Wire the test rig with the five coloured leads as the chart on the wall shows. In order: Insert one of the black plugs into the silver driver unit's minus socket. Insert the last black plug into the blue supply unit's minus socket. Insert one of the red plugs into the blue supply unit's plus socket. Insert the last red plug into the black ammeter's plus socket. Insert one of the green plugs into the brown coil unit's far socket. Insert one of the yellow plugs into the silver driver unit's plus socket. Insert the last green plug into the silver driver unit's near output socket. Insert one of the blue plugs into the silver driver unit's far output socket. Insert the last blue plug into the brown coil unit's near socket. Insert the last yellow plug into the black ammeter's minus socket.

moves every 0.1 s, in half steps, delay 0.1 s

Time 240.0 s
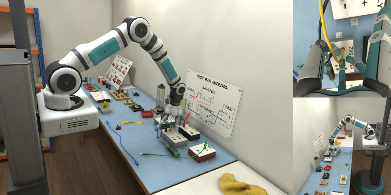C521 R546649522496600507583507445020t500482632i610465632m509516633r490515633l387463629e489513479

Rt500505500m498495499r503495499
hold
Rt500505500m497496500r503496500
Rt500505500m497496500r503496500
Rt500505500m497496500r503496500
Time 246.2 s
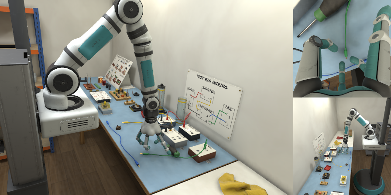C521 R516654476508600505416509447043t500470633i609465633m517524632r482524633l390464632e481495461

R499526498500506500500
R499536498500508500500
R497542500500508500500
R498538501500506500500
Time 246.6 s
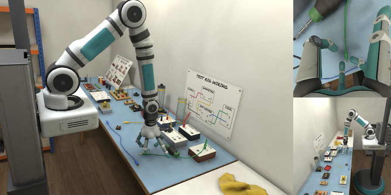C521 R516660476507600504414509450043t500470633i609465633m517524632r482524633l390464632e485499463

R499530498
R499520498
R499514498
R499508498
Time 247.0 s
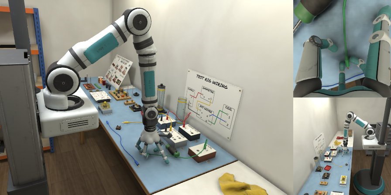C521 R516667476507600504412508452043t500470633i609465633m517524632r482524632l390464632e490505465

Rt500503500m500500501r501500501
Rt500506500m498498502r502498502
Rm498498502
Rt500505500r503498502
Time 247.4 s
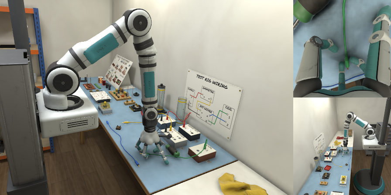C521 R516667476507600504412508452040t500472633i609465633m517523631r483522631l390464632e490506465

Rt500504500m498498502r503498502
Rt500504500m498498502r503498502
Rt500504500m498498502r503498502
Rt500504500m498498502r503498502
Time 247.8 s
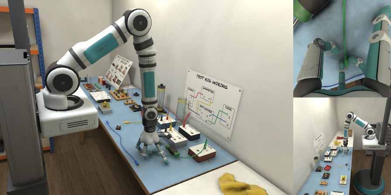C521 R515667476507600504412508452030t500478633i609465633m515519631r486518631l390464632e490506465

Rt500504500m501502501r503498501
Rt500505500r503498501
Rt500505500r503498501
Rt500505500r502498502
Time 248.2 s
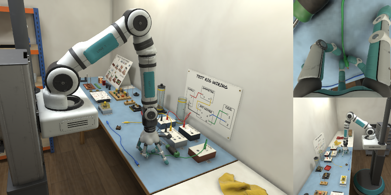C521 R515668476507600504412508452023t500483633i609465633m514518631r488516631l390464632e490506465

Rt500505500r502498502
Rt500505500r502498502
Rt500505500r502498502
Rt500505500m501502502r502498501
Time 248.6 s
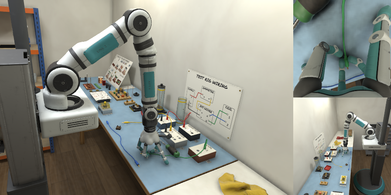C521 R516668476507600504412508452017t500490633i609465633m514519631r490513631l390464632e490506465

Rt500505500r502498501
Rr503498501
Rr503498501
Rr503498501
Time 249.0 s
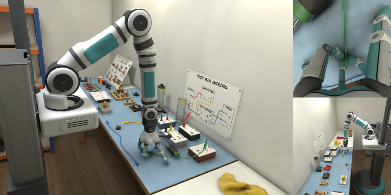C521 R516668476507600504412508452011t500496632i609465633m514519631r492510631l390464632e490506465

Rr503498501
Rr503498501
Rr503498501
Rr503498501
Rr503497501
Rr504497502
Rr504496502
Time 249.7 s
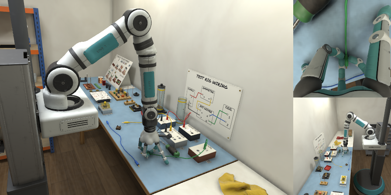C521 R516667476507600504412508452009t500496633i609465633m515519631r494506632l390464632e490506465

Rt500502499m499501501r502500499l497499497
Rt500506495i501500499m497498498r503498496l499500499
Rt500509492i498501502m495495496r505496493l502501502
Rt500509492i495501504m495494497r506494494l505502504
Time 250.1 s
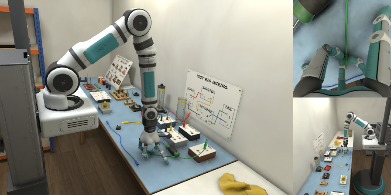C521 R516667476507600504412508452008t500496632i608465633m514519631r494506632l391465633e490506465

R502496499i495502504l506502505
R502490499i494502504l506502504
R499484498i495502504l506502505
R497478497i494502504m496496497
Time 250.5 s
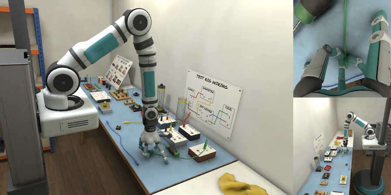C521 R516667476507600504412509452006t500497631i602467638m514517631r494506631l398467638e490505465

R499472498i494502504l505501503
R499468498i497501502l503501502
R499480498i497501501
Ri498500501l502501501
